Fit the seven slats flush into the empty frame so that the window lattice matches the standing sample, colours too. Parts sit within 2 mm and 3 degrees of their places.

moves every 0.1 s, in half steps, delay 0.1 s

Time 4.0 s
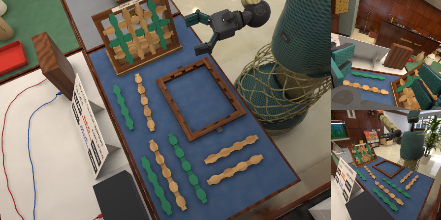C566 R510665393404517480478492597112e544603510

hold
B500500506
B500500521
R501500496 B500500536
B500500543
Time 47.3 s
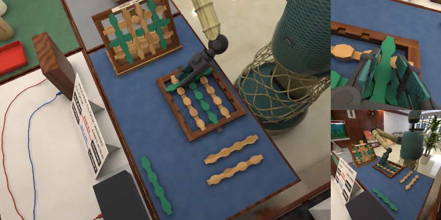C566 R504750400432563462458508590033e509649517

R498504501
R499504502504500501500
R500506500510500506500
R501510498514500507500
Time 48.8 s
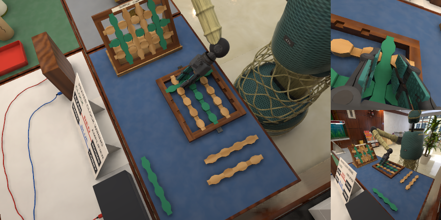C566 R504752400430564467457500590038e509647511

hold
hold
hold
R499482498
R497466490500496500500
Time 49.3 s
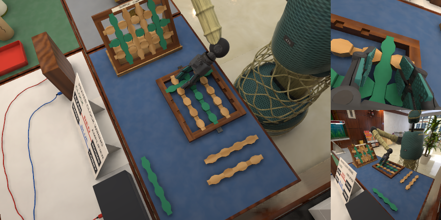C566 R504752400430564467457500590050e509647511

R489458457500484500500
R478460423500470500500
R471468404499462502500
R470474398499458502500
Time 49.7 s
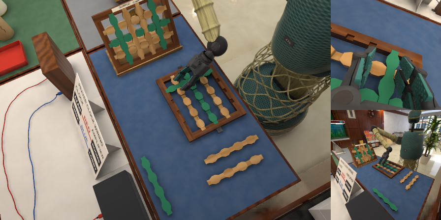C566 R501744388436563457444500583050e511642510

R469482396498458501500
R469486396498456501500
R469490396496456501500
R469490396496456501500e500494446
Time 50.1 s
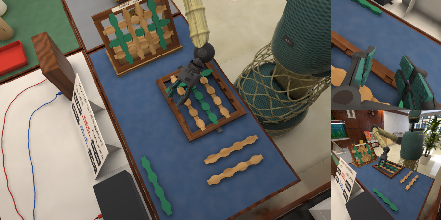C566 R493740366451562439421499562050e511641502

R469492396498456501500
R471492396498458501500
R471496396496458501500
R469498396496456501500
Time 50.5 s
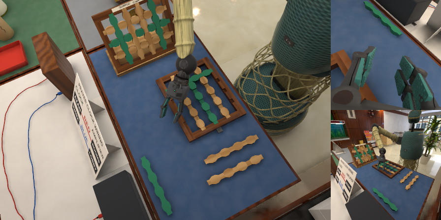C566 R486739344472561426406500535050e513637484

R468498395496456501500
R470496394496458501500
R471502396498458501500
R470504398498458501500e516552380
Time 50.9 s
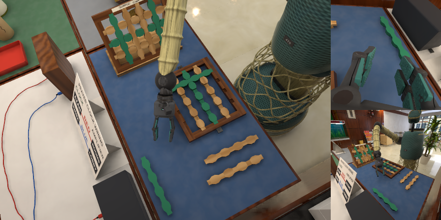C566 R479738322497559420400500503050e519636456

R472504400498460501500
R472506406496464501500
R476506417496468501500
R480508433498474501500
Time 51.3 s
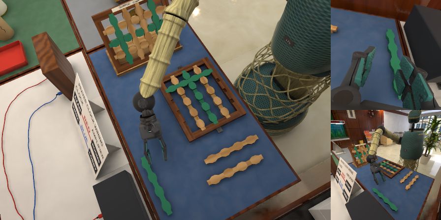C566 R472739301521558422403500474050e522655433

R482508440498476501500
R485510448496480501500
R487516458498484499500
R493512475498492499500
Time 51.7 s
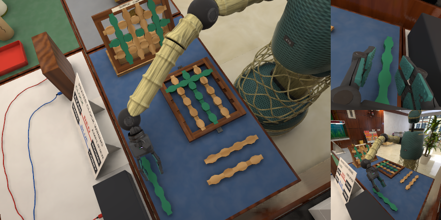C566 R468741289535558426410500457050e525678417

R499506488498498501500
R499498498
hold
hold
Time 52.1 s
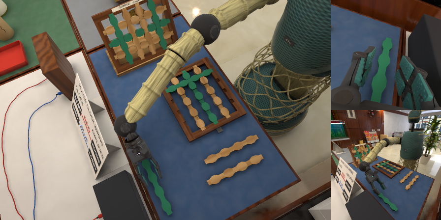C566 R468743287537558427411500455050e526682415

hold
hold
R499498502
hold
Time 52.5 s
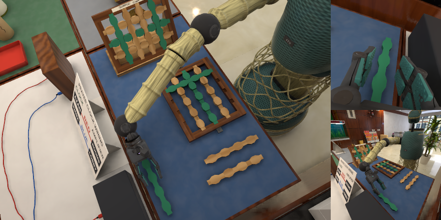C566 R468743287537557427411500455050e526682415

R500498500
hold
hold
R497526503
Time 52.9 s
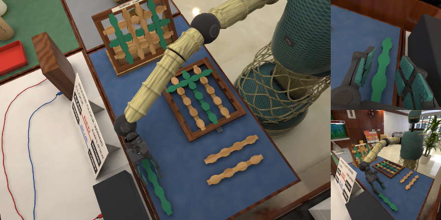C566 R468743287537557427411500455050e526682415

R495552503
R496556501
R500540500
R501522502
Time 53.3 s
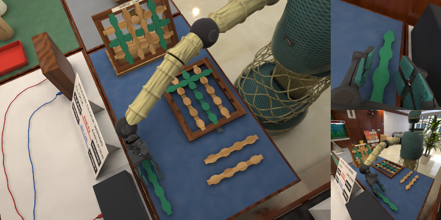C566 R467752287537557427411500455050e526689414

R500514500
hold
R502502499
hold
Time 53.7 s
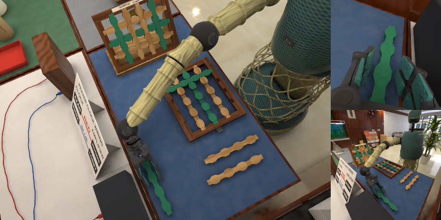C566 R467755287537557427411500455050e526691414

hold
R500500500500500500460
R500500500500500500460
R500500500500500500460
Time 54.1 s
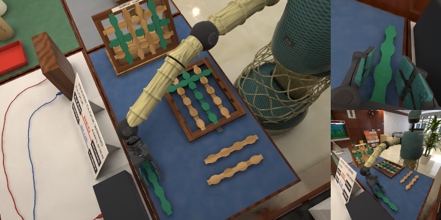C566 R467755288537557427411500455036e526691414

R500500500500500500490
R502500499500500500490
R502500499500500500490
hold
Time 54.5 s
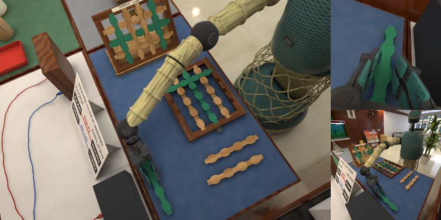C566 R467755288537557427411500455033e526691414

R500500500
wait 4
R500480500
R502462501
R509456512500506500500
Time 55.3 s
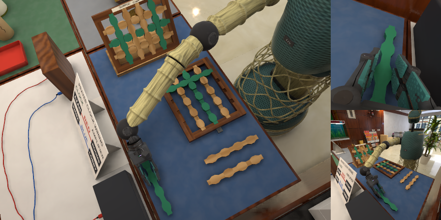C566 R467752287537557427411500455033e526687415

R520468522500514500500
R526472528500516500500
R526474530502516499500
R529476534502518499500
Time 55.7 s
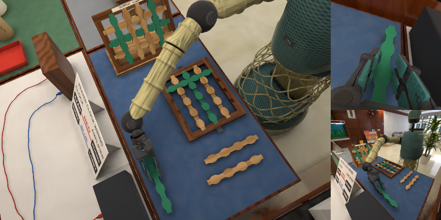C566 R471745292529557423407500464033e522665426

R541480545500524500500
R549482553500530500500
R558484564502536499500
R566488572502542499500
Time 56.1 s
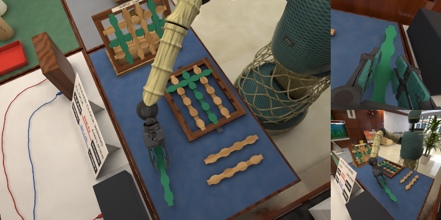C566 R481741302512557419401499484033e520645443

R572490576501544498500
R572494578501544498500e456504619
R570498577502544499500e457528604
R572498576500544500500e464536584
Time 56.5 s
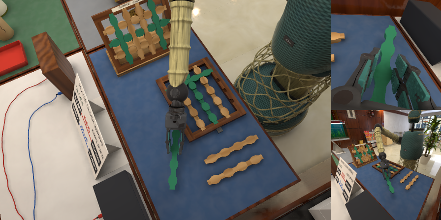C566 R496739318485558420402500518033e512643468

R572498576498546499500e474530558
R572500576497546497500e484522535
R572504576498546499500
R574508578498548499500
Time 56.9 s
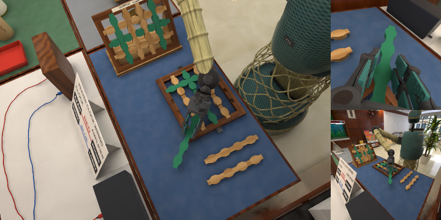C566 R512738335459557429414502550033e509648478

R573510576498548499500
R573512576499548498500
R571518575499548498500
R570524573498548499500
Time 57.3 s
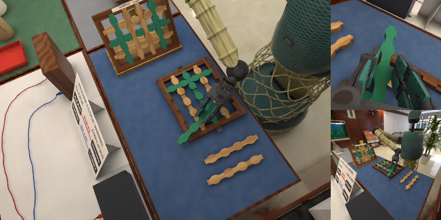C566 R528739352438557446436504577033e509649472

R556530558498538501500
R536530536500526500500
R519524516500514500500
R507514504
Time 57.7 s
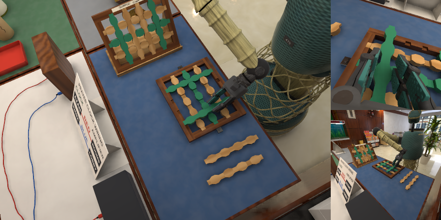C566 R539745364427556461456505590033e510652461

R501506498
hold
hold
hold
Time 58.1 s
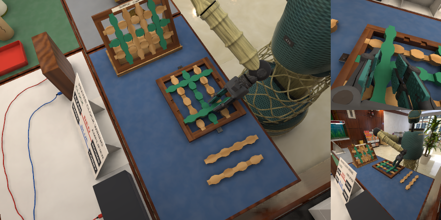C566 R539746364426556462457505590033e510653461

hold
R501502498
hold
hold
hold
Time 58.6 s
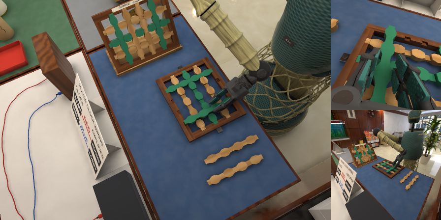C566 R539746363426556462457505590033e510653460

R500508500499500498500
R500514500497502497500
R500518500497500497500e498508499
R500516500497500497500e496508501
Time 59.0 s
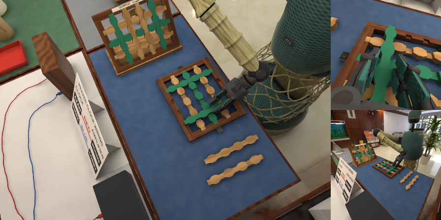C566 R539749363427557462458507590033e510655460

R501510502498500499500
R501508502
R499504502501500502500
R499502502505500503500
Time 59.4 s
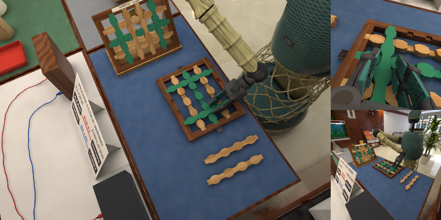C566 R539751364428557461458508590033e509656460

R499506498509500504500
R503510497514500507500
R503508497
R502502499
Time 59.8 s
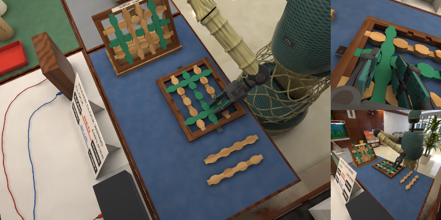C566 R539752363426557465457500590033e511655456

R500502500500500500500
hold
R500500500
hold
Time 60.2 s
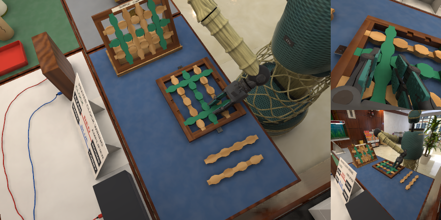C566 R539752363426557465457500590033e511655456

hold
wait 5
R500500500500500500517
hold
hold
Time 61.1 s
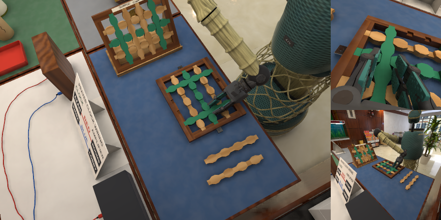C566 R539752363426557465457500590047e511655456

hold
hold
hold
R501482498
R506462490
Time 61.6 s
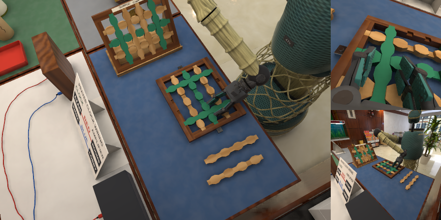C566 R539751363426557465457500590050e511654456

R518450456501502498500
R529450420
R536462393503500497500
R542474384501500496500
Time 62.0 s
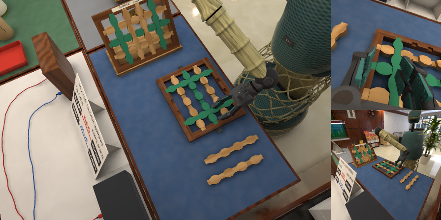C566 R544741348426559467458499591050e517650446

R544484381501502496500
R543490379501500496500
R543496379501500496500
R542502382501500496500
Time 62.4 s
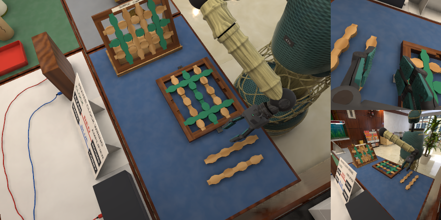C566 R553738322428562469459499591050e527653426

R542508384501500496500
R540514392499500496500
R527518423
R515518455499498498500
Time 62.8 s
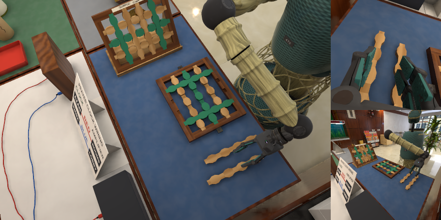C566 R561741300429564470461499592050e538660409

R505512480
R500506494
hold
hold
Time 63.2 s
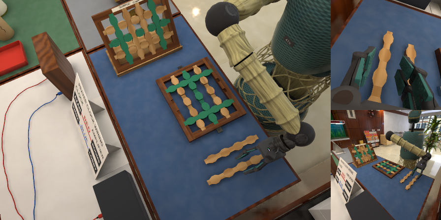C566 R561743297430565470460500592050e539662407

hold
hold
hold
R501498502
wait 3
R498524499
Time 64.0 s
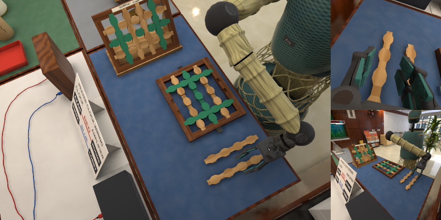C566 R561743297430565469460500591050e539662407

R496544499
R496548499
R500536500
R502524499
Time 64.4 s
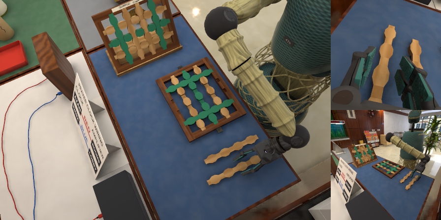C566 R561752297430565469460500591050e538667405

R500514500
R500508500
R501502502
hold
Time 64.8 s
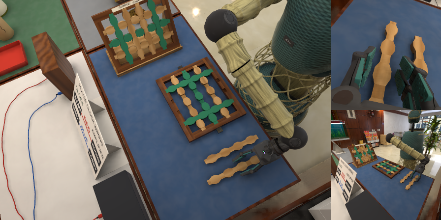C566 R561754297430565469460500591050e538668405

hold
R500500500500502500460
R500500500500502500460
R502500499500500500460
R500498500500500500462
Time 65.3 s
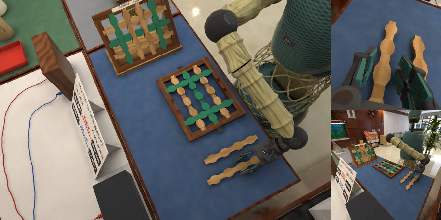C566 R561754297430565470460500592033e539668405

hold
hold
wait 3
R502482499
R500462506
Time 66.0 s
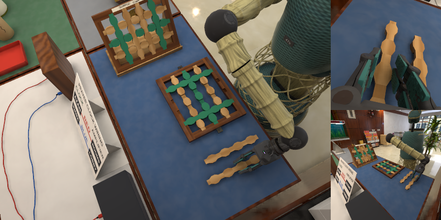C566 R561753297430565470460500592033e539667405

R488446532
R475442562e467446556
R467454587500498500500
R462470601
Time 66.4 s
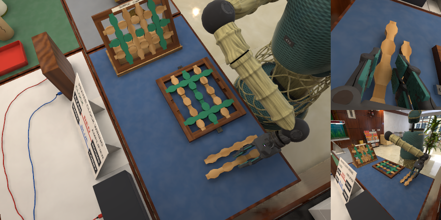C566 R557742306430564469460500592033e532657416

R458482608
R456488611
R458492610
R458496610500500500500
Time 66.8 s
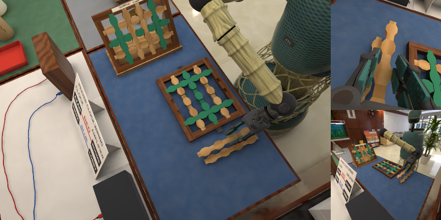C566 R549739329430564468459500591033e521651436

R458500610498500501500
R458504610498500499500
R458508610498500499500
R458512610498502499500
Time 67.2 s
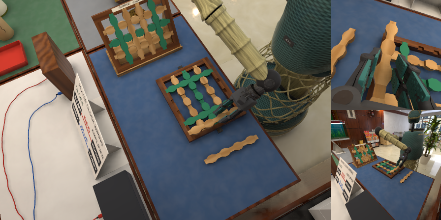C566 R541739353431564466458502591033e512650460

R459518606498502499500
R463526596498500499500
R474530567
R487528536
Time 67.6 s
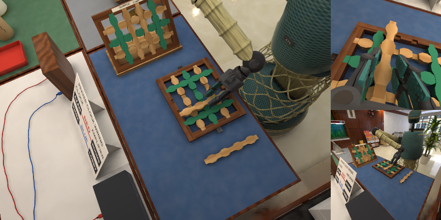C566 R533743375432564465458505591033e506652481

R495518512
hold
hold
hold
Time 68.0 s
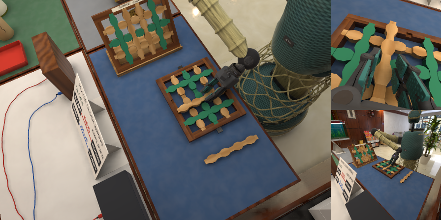C566 R532746378431564465458505591033e506654482

hold
hold
R502498499
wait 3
R500508500498500499500
R500516500497500497500
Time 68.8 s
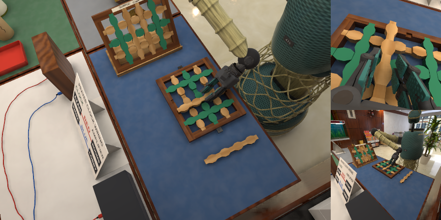C566 R532746378432564465458505591033e506654482

R500518500497500497500
R501516502497500497500
R501512502
R500508500
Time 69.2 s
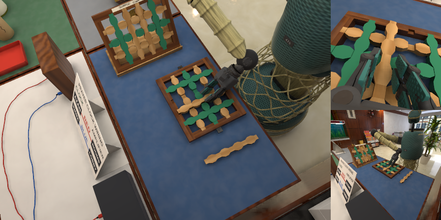C566 R532750378433565464458508591033e505657483

R500504500
R499502502505500503500
R500506500510500506500
R501510498514500507500
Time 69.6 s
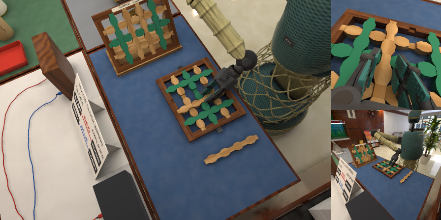C566 R532751378433565465458506591033e505657480

R501508498
hold
hold
R500500500501502502517
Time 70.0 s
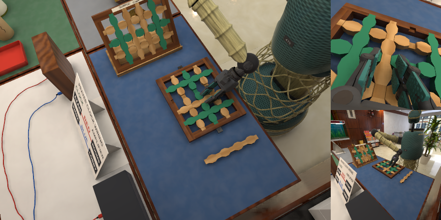C566 R532752378431565468458500591033e506656477

hold
R500500500500500500500
hold
hold
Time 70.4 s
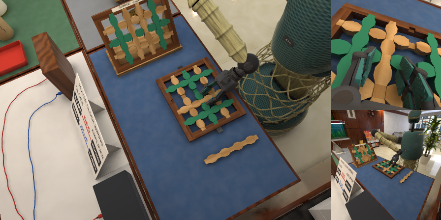C566 R532752378431565468458500591050e506656477

hold
R501482498
R506462492
R520448464501500498500
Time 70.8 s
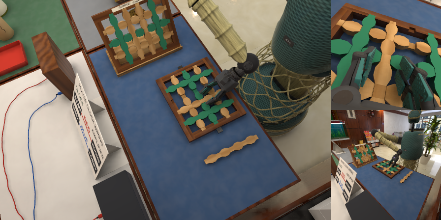C566 R532750377431565468458500591050e506654478

R536446431
R546456405501500498500
R552470398501502498500
R553480395503502495500
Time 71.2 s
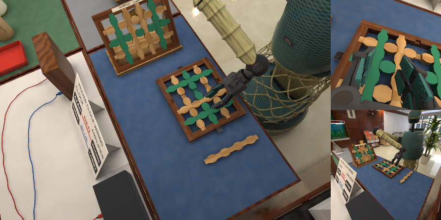C566 R540740361432566469458500591050e512649460

R553486393
R553490393501498496500
R553496393
R553502395499500496500
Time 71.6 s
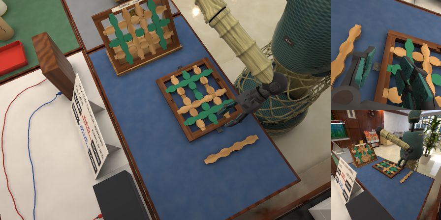C566 R550737338434569471459499591050e521650438

R550510404501500496500
R535516429
R520518458
R508510483
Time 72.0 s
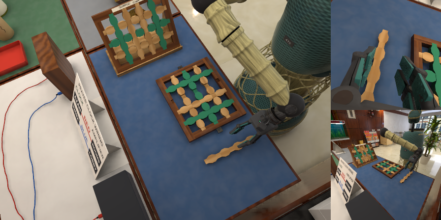C566 R559739320435571472460499591050e528654423

hold
R500500500
hold
hold
